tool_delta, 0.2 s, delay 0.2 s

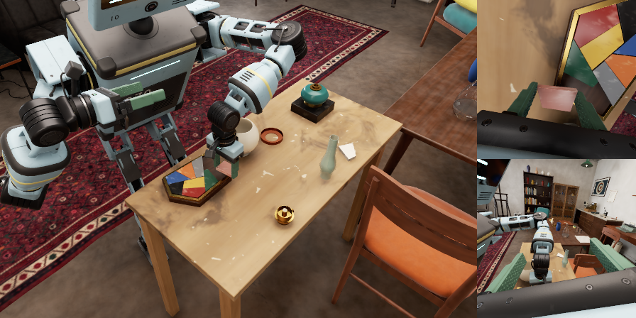R -194 465 684, 81 7 59, 57 -34 -75, 110. L -42 874 853, 0 100 0, -76 0 65, 64. Base. Camera 1725, 0 70 72, 100 0 0

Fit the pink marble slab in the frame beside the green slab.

R500500500 L510537513499500543490 B500500500
